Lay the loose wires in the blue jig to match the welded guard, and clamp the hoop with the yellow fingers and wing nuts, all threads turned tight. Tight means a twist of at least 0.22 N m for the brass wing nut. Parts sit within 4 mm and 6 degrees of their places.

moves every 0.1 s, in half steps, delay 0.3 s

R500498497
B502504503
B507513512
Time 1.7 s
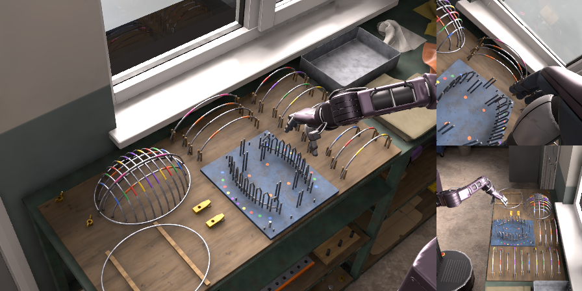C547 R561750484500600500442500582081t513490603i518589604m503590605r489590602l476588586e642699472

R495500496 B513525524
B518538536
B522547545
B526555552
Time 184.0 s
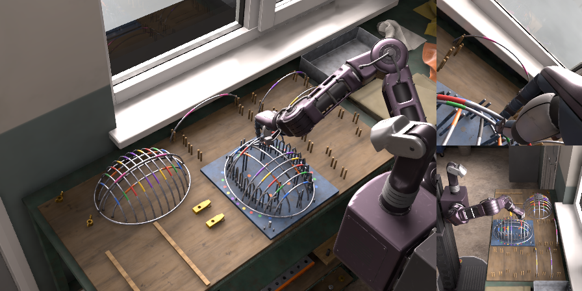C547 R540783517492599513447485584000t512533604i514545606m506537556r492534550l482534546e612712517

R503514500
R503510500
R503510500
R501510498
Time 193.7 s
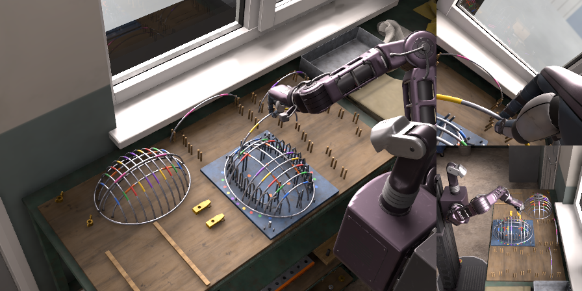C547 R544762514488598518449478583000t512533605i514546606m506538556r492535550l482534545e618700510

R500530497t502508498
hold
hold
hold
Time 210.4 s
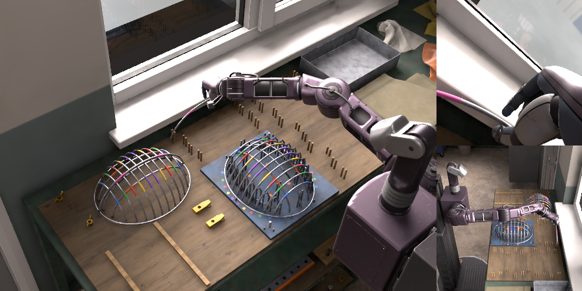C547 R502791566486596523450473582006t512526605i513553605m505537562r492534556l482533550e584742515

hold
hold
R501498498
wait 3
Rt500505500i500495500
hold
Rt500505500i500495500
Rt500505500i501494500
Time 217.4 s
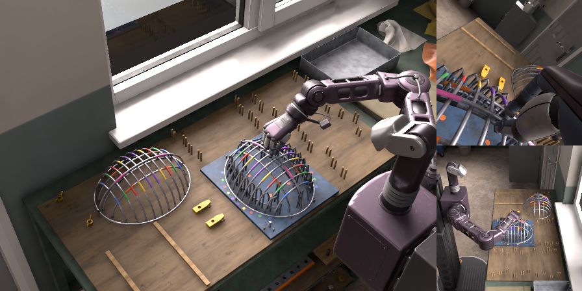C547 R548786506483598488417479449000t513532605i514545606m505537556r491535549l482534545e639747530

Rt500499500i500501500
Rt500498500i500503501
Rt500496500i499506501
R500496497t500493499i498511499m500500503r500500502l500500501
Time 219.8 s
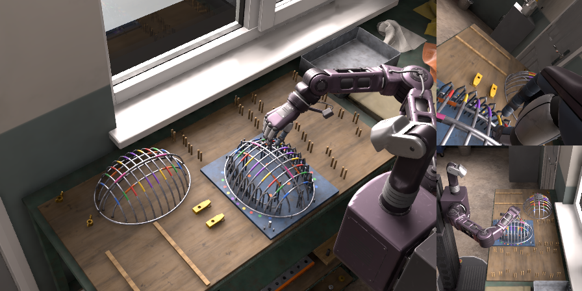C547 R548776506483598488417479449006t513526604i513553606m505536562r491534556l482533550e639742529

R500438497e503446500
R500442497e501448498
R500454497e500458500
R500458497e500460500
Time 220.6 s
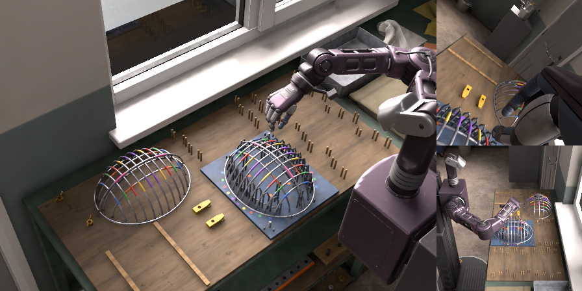C547 R548757506483598488417479449006t513526604i513553606m505536562r491534556l482533550e639724529

hold
hold
R500496497
hold
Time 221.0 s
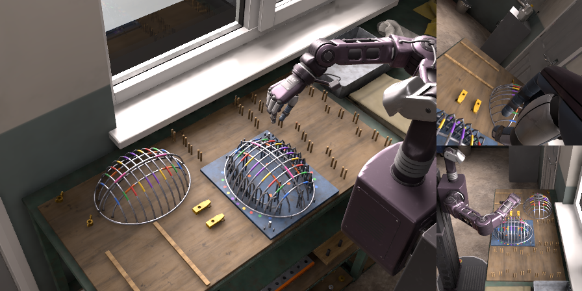C547 R548752506483598488417479449006t513526604i513553606m505536562r491534556l482533550e639718529

hold
B500501502
B500504513
B501508531
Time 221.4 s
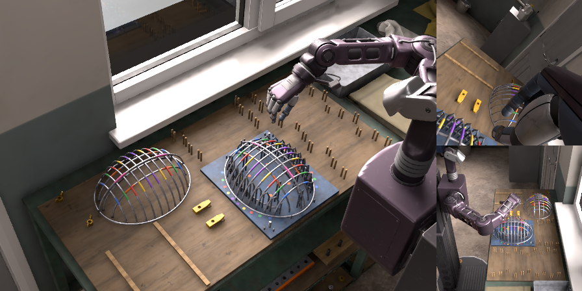C547 R548752506483598488417479449006t513526604i513553606m505536562r491534556l482533550e639718529

B501513549
B501516560
B501517562
B501516558
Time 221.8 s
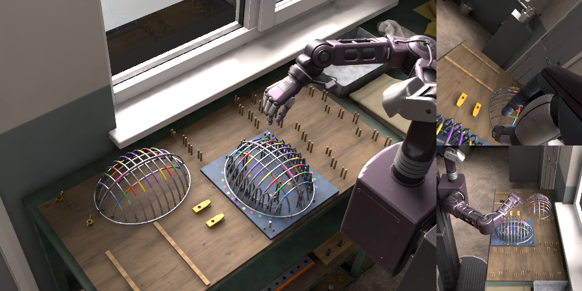C547 R542752501483598487420479444006t513526604i513553606m505536562r491534556l482533550e627718530

B501513548
B500508530
B500503514
B501504516
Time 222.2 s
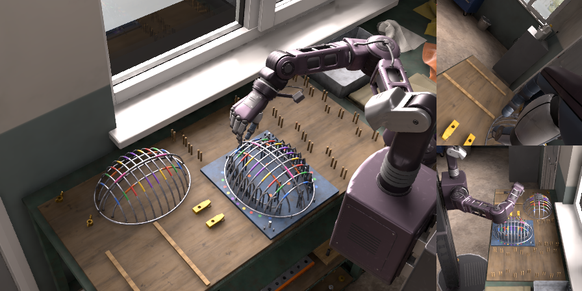C547 R521752484486598484431479431006t513526604i513553606m505536562r491534556l482533550e603718527

B503508531
B505512549
B506515560
B506516563
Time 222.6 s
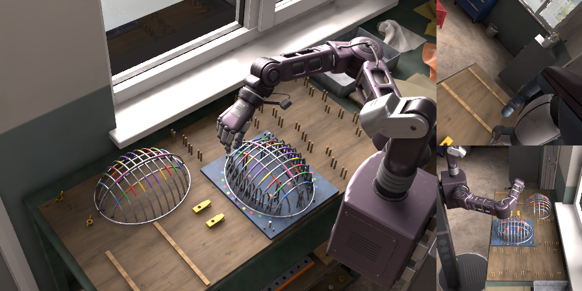C547 R517752478487598483435479427006t513526604i513553606m505536562r491534556l482533550e594718526

B505515557
B504512545
B502507527
hold
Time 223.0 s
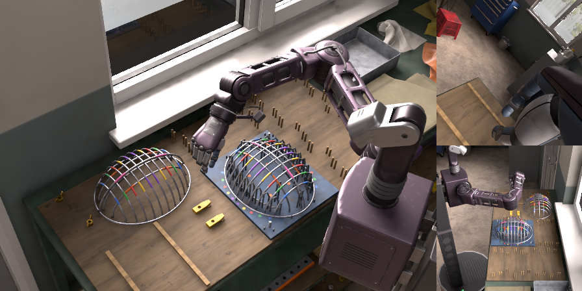C547 R499752458490598481448479417006t513526604i513553606m505536562r491534556l482533550e568718519

hold
hold
hold
R498500493
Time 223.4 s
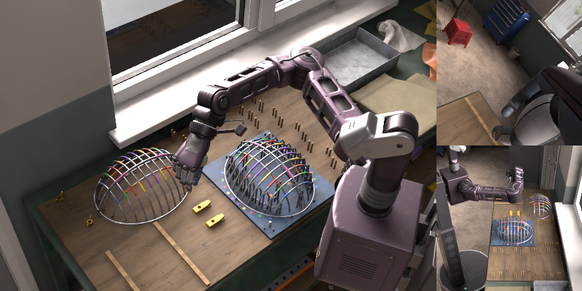C547 R494752450492598481454479414006t513526604i513553606m505536562r491534556l482533550e562718516

hold
hold
hold
Ri500501500
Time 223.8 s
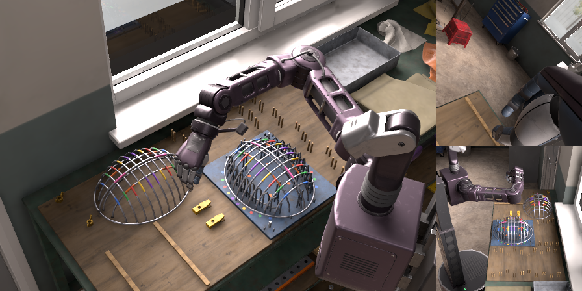C547 R495752450492598481454479414006t513526604i513553606m505536562r491534556l482533550e562718516

Rt499493502i500509502m500500509
Rt499480502i502521501m499510527
Rt500470500i505529499m499534539
Rt501471497i504526497m500545532
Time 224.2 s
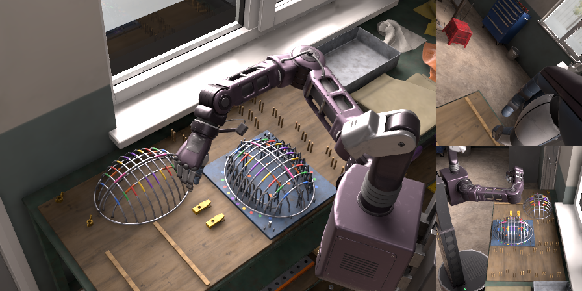C547 R495752450491598481454479414007t513526604i513554606m505536563r491534556l482533550e562718516

Ri505516497m501542515
Rm501524502
Rm501511499
Ri501501500
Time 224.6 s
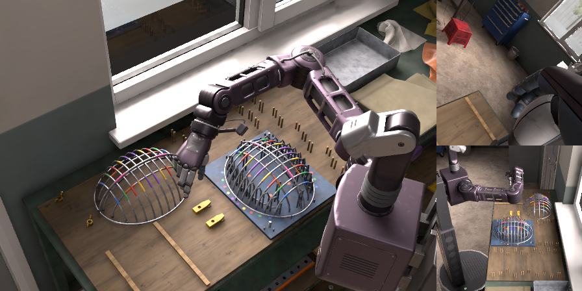C547 R495752450492598481454479414072t513495605i517585605m504573605r491534556l482533550e562718516

Rt500503501i500498501m500497500
R504504501502494501500t500517501i500485501m500487500
R508512506503484500500t500516501i500486501
R513524513506470499500t500512500i500490499m500488500
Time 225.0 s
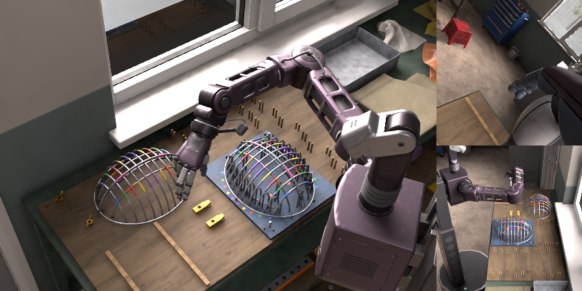C547 R495752450492598481454479414081t513490603i520589604m505589605r491534556l482533550e562718516

R517534520507458501500t500511499i500491499m500488500
R521540525510450503500t500514500i500488500m500488500
R522544526512446502500t500507500i500487500m500488500
R525544526512446502500t500504500i500495500m500495500e479516491
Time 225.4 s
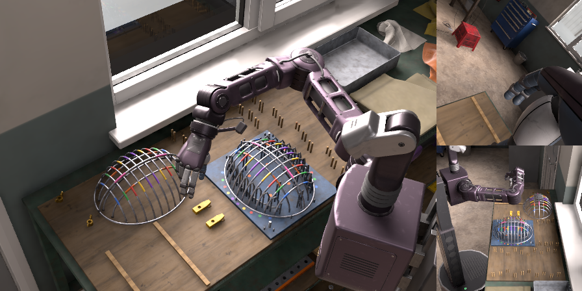C547 R496755452494598482466481408055t513506605i520574605m505574605r491534556l482533550e561722516

R525544526512446502500t500503500i500496500m500495500e479510491
R525544526512446502500
R524544528512446502500t500501500i500499500m500499500
R522544526512444502500i500499500m500499500
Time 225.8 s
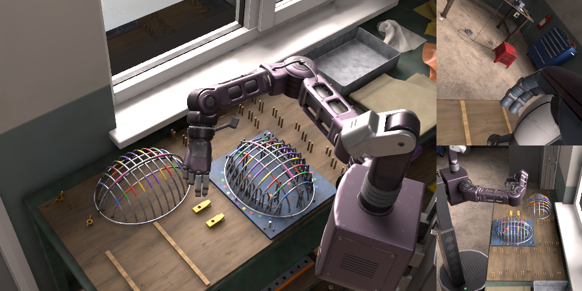C547 R501764458498599487502488401033t513516604i520562605m505562605r491534556l482533550e558726515

R524544525512444502500t500503500i500498500m500498500r500500499
R522560523512450502500t500506499i500497499m500497499r500500497l500500498e473438480
R521584522510456500500t500501500i500501500m500501500r500499500l501500500e468460476
R514604517507470501500i500501500m500501500r500500501l500500501e470504480
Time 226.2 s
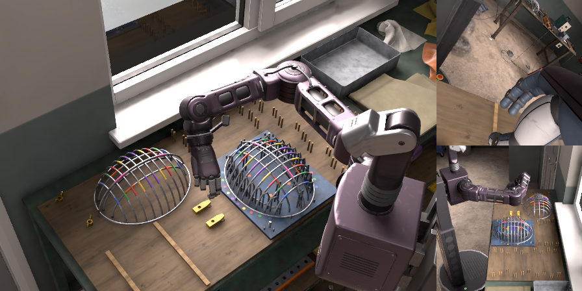C547 R506773464500600494540495408029t513518604i520560605m505560605r491534556l482533550e553724512

R508616506504484501500e472542484
R503602500e479552491
R503578497e486544491
R503544497e494522495
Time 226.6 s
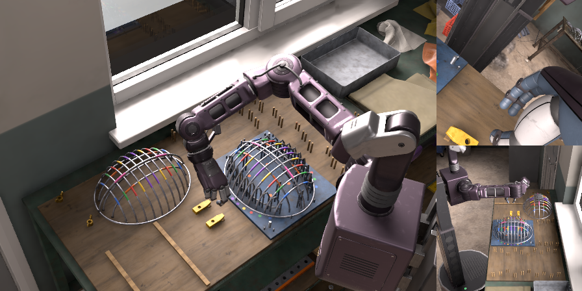C547 R509791469500600500562500422027t513520604i520559605m505559605r491534555l482533550e547723508

R503516497500500500500e498512499
R500500497e500504500
R500500497e500502500
hold
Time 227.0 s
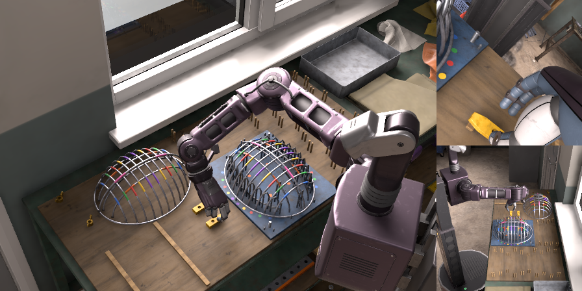C547 R509805469500600500563500422027t513520604i520559605m505559605r491534556l482533550e545729507

hold
R501524498
R501546498502500501500
R501544498
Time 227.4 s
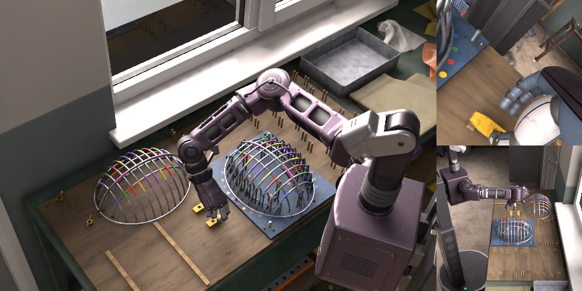C547 R509805469500600500563500422027t513520604i520559605m505559605r491534556l482533550e545729507

R501522498
R501508498
hold
R500502497
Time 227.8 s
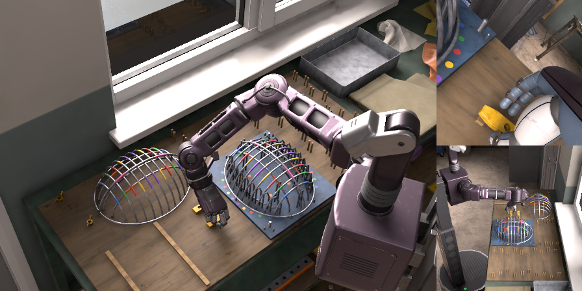C547 R509812469500600500563500422027t513520604i520559605m505559605r491534556l482533550e544734506

hold
hold
hold
Rt500505500i500496500m500496500
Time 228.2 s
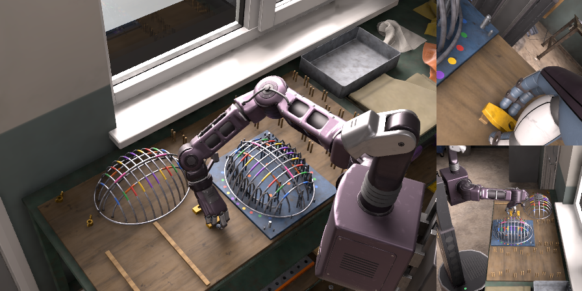C547 R509813469500600500563501422027t513520604i520559605m505559605r491534556l482533550e544734505

hold
Rt500505500i500496500m500496500
R501498498t500504500i500496500m500496500
Rt500504500i500496500m500496500
Rt500504500i500496500m500495500
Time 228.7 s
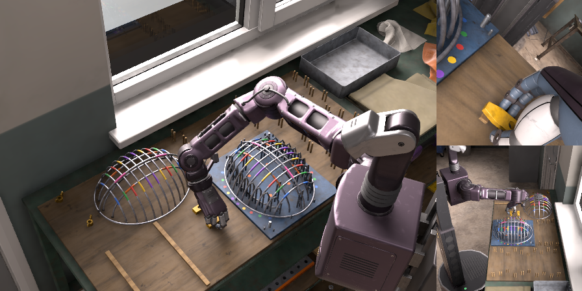C547 R509813469500600500563501422020t513524604i520556605m505556605r491534556l482533550e544734505

Rt500502499i500499500m500499500
Rt500507498i499498499m500498499r500500499l501500499
Rt501512496i499496498m500496497r500500497l501500498
Rt501512496
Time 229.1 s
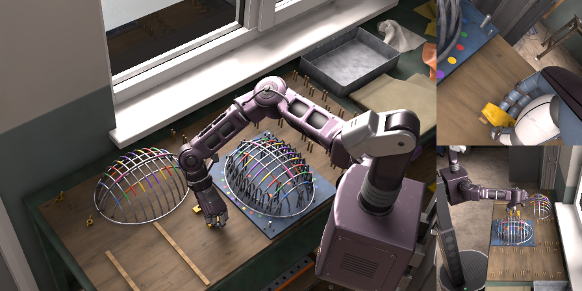C547 R509813469500600500563501422015t513525605i520553606m505553606r491534556l482533550e544734506

Rt501512497i499494499m499494498l501500498
Rr500500498l501500498
R501490496r500500498
R501474496i500494498r500500498l500500498
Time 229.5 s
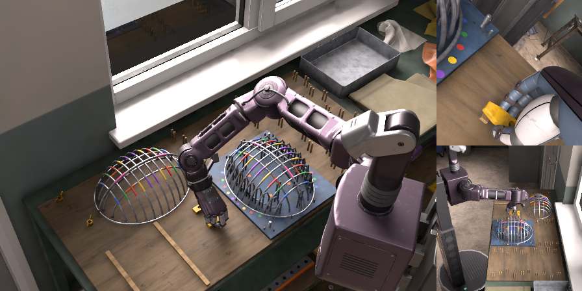C547 R509813469500600500563501422014t513527604i520554605m505553605r491534553l482533548e544734506

R501462498e505472507
R501458498r500500498l500500498
R501468498
hold
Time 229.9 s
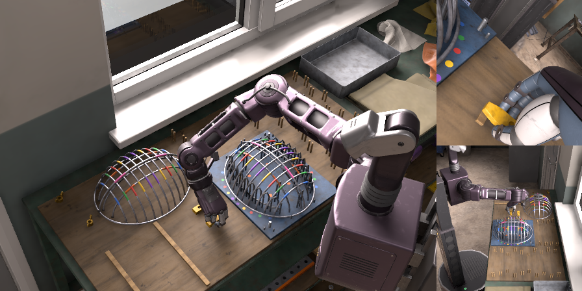C547 R509809469499600501563501422014t513527605i520553605m505553605r492534551l482533546e545732506

R501494498r500501498l500501499
hold
hold
hold
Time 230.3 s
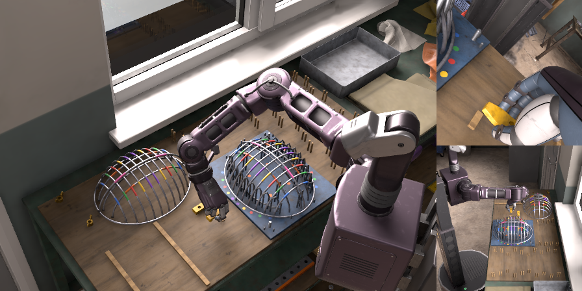C547 R509805469500600501563501422014t513527605i520553605m505553605r492534549l482533544e545729507

R501476496
R501448496r500501499l500501499
R500412497e514452509
R503394503500504500500e525438513
R515402520500522500500
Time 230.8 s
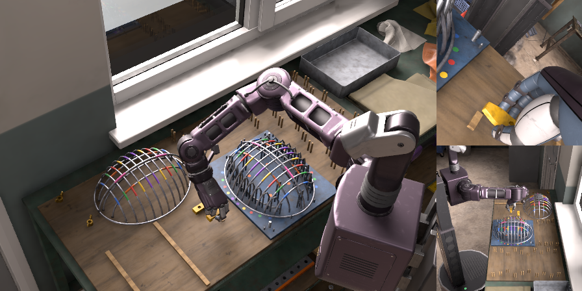C547 R509802469500600500563501422014t513527605i520553605m505553605r492535548l482534544e546727508

R527428543500542500500
R536462561500556500500
R539484569500564500500
R539496569500566500500e604506537
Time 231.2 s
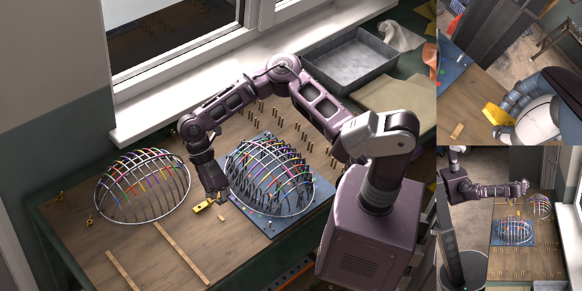C547 R511784471499600501555501417014t513527605i520553605m505553605r492535547l482535543e555717513

R539498566500566500500e604508528
R539500566500566500500e604512521
R540500567500566500500e609522515
R541500570500566500500e607532508
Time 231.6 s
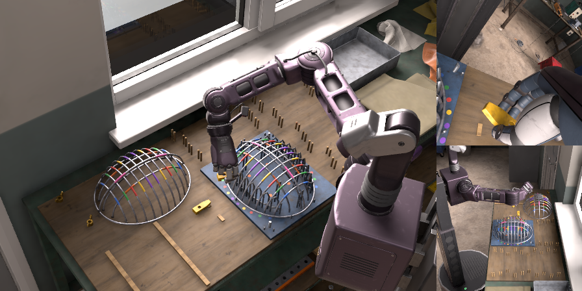C547 R518780485499600501515501401014t513527605i520553605m505553605r492535547l482535543e576717520

R539498569502566501500e604530500
R539498569502564501500
R538498567502564501500
R536498569500566500500
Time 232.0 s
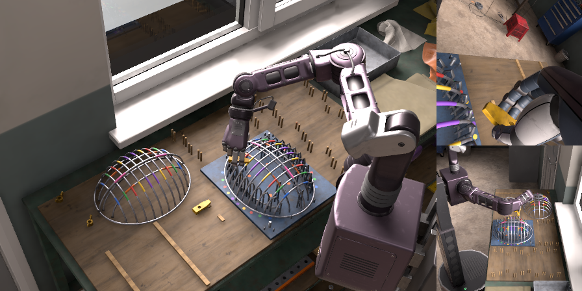C547 R526781500499600501469501405014t513527605i520553605m505553605r492535547l482535543e597723522

R538500570500566500500
R539498569502566501500
R538498567502566501500
R538498567502566501500
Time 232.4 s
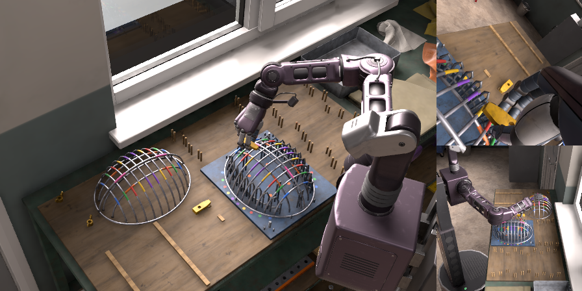C547 R534780514499600501430500429014t513527605i520553605m505553605r492535547l482535543e615729519

R538500570500566500500
R538500567500564500500
R538502567501564498500e536520478
R533520564503560500500
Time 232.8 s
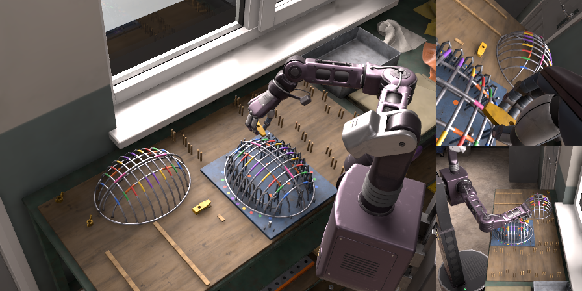C547 R542780528499600502406500467014t513527605i520553605m505553605r492535547l482535543e626734514

R529546555502554501500
R519582534500534500500
R507604514
R499596502
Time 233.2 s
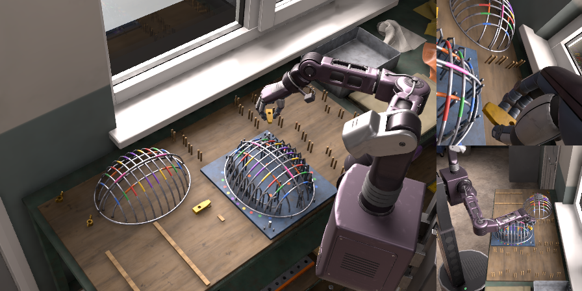C547 R549783542500600502400499509014t513527605i520553605m505553605r492535547l482535543e632737511

R497570497
R498536496503500500500
R501512496
hold
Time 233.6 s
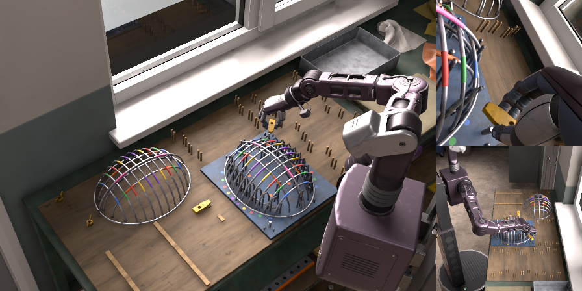C547 R551801545500600501402500520014t513527605i520553605m505553605r492535547l482535543e629736512

R500500497
hold
R495500496
R491500495501498498500e493488505
